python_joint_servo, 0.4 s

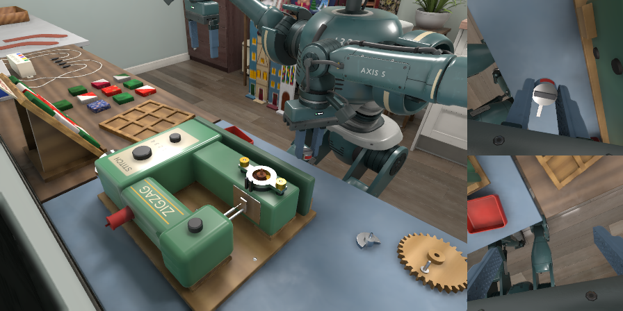R joints 145 54 -113 114 -53 98 -123, 347 -230 237, 0 0 -100, 0 -100 0, 110. L joints 116 52 -101 135 108 -86 -28, 303 168 94, 0 0 -100, 95 -32 0, 27. Torso joints 257. Base. Camera 723 543 471, -42 -69 -58, -85 53 -1
right.servo_j([2.525, 0.935, -1.976, 1.991, -0.925, 1.716, -2.153])
right.gripper.move(0.110)
left.servo_j([2.022, 0.906, -1.765, 2.360, 1.880, -1.496, -0.487])
left.gripper.move(0.027)
torso.move(0.257)
base.move(0.000, 0.000, 0.000)

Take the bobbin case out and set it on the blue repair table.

right.servo_j([2.525, 0.935, -1.976, 1.991, -0.925, 1.717, -2.153])
left.servo_j([1.854, 0.903, -1.841, 2.412, 1.653, -1.412, -1.056])
left.gripper.move(0.000)
